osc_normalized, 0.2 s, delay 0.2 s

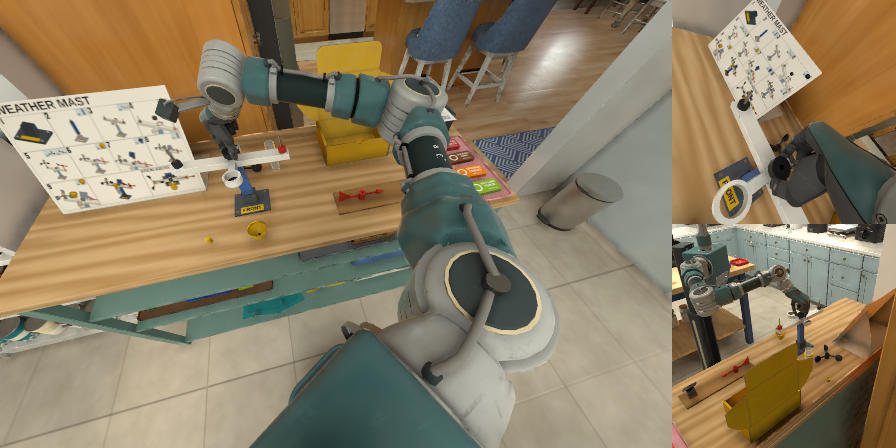R 630 -178 198, 0 1 -100, 100 4 0, 16, tips 15 23 124, 16 64 127, 7 43 67, -10 40 59, -21 39 54. Base. Head -44 56. Camera 106 -53 562, 40 -38 -83, -69 -73 0

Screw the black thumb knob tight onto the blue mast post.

[0.000, 0.006, 0.000, -0.012, -0.010, -0.490, 0.98, 0.000, 0.000, 0.000, 0.000, 0.000, 0.000, 0.000, 0.006, -0.005, 0.000, 0.006, -0.011, 0.000, 0.000, 0.000, 0.000, 0.000, 0.000, 0.000, 0.000]
